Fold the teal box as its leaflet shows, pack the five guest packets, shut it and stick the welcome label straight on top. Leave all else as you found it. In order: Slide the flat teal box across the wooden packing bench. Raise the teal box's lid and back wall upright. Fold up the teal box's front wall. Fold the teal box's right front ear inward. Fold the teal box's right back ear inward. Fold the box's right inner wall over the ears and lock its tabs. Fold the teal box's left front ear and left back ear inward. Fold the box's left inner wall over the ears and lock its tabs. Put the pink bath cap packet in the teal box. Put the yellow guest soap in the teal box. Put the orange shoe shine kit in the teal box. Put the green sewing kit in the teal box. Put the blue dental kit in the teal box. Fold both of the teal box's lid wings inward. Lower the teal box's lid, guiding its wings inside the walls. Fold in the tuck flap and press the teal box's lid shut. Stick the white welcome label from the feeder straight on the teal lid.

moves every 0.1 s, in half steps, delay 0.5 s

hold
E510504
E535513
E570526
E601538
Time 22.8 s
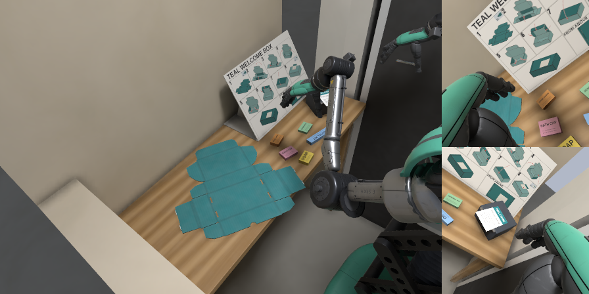C544 R635652489499600501429499570096t515488623i521606624m504606625r487607622l472604602e706662441 L550665459500600500571500430097t515512623i521394624m504394625r487393622l472396602e552660370

E618544
E615543
E592534
E557521
hold
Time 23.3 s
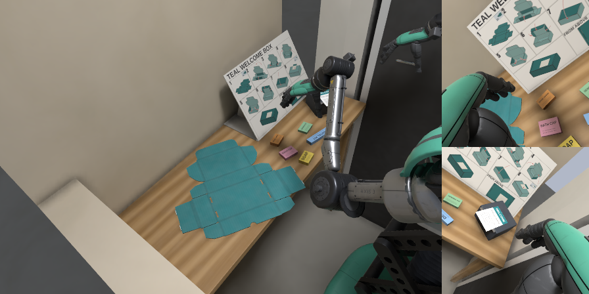C544 R635652489499600501429499570096t515488623i521606624m504606625r487607622l472604602e706662441 L550665459500600500571500430097t515512623i521394624m504394625r487393622l472396602e552660370

hold
hold
hold
hold
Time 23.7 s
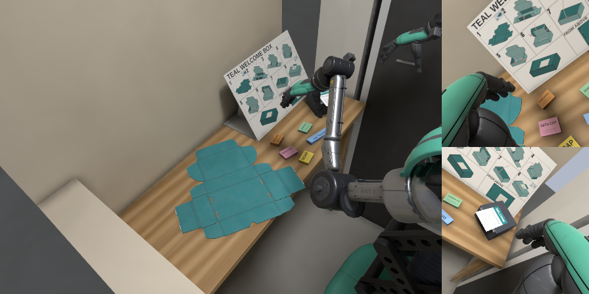C544 R635652489499600501429499570096t515488623i521606624m504606625r487607622l472604602e706662441 L550665459500600500571500430097t515512623i521394624m504394625r487393622l472396602e552660370

hold
B501502502
B507510513
B516523529
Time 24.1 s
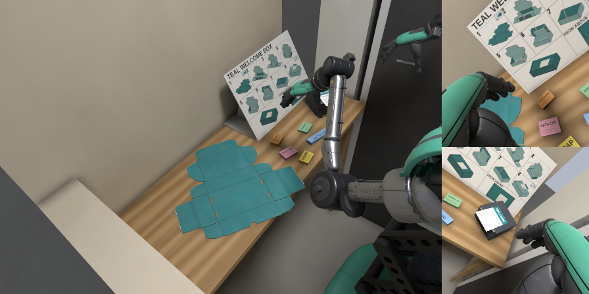C544 R635652489499600501429499570096t515488623i521606624m504606625r487607622l472604602e706662441 L550665459500600500571500430097t515512623i521394624m504394625r487393622l472396602e552660370

B524535545
R481498497 B528542552
B527541552
B522533542
B513519525
L520492503
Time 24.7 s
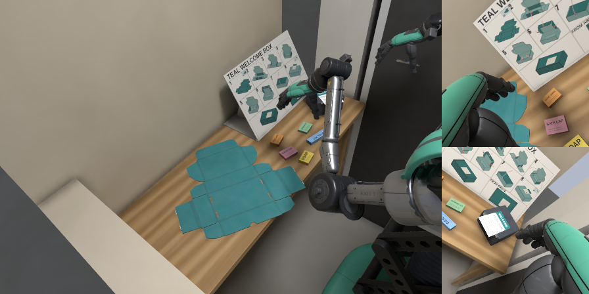C544 R628653489498600501426498568096t515488623i521606624m504606625r487607622l472604602e698662442 L544664456499600500574501432097t515512623i521394624m504394625r487393622l472396602e548660366

hold
hold
hold
hold
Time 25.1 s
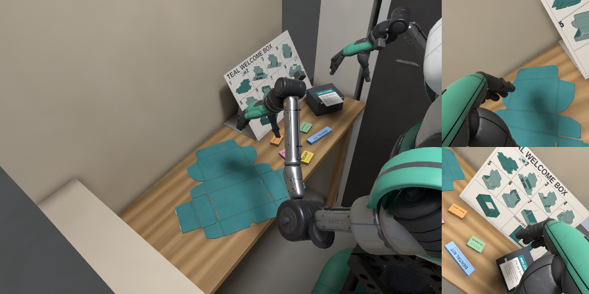C544 R589652482500600501418500557096t515488623i521606624m504606625r487607622l472604602e669662447 L510666438501600500582499443097t515512623i521394624m504394625r487393622l472396602e530660350

hold
hold
hold
hold
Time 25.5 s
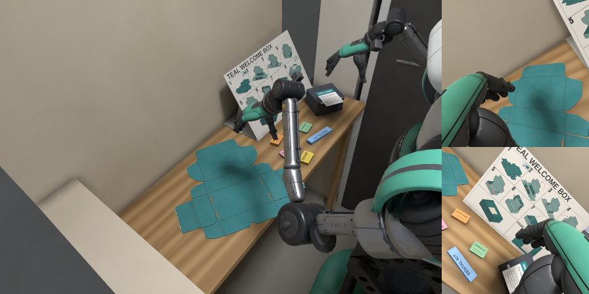C544 R589652482499600501417499556096t515488623i521606624m504606625r487607622l472604602e666662447 L510665436499600500583500444097t515512623i521394624m504394625r487393622l472396602e528660348

hold
hold
Lr500503501
Li501500500m501500500r500525500l501510505
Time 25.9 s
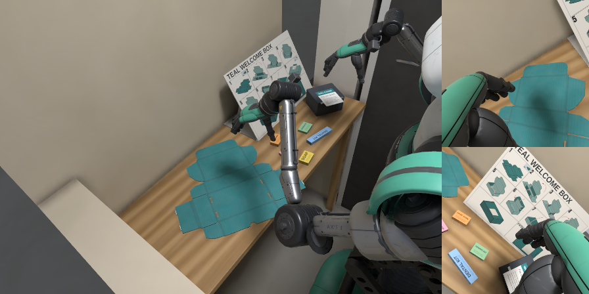C544 R587652481499600501417499556096t515488623i521606624m504606625r487607622l472604602e666662447 L509665436500600500583500444097t515512623i521394624m504394625r487393622l472396602e528660348

Li502500500m502500500r501555484l504540505
Lr502560458l507562484
Li502500500r502539446l506553458
Ll503526456
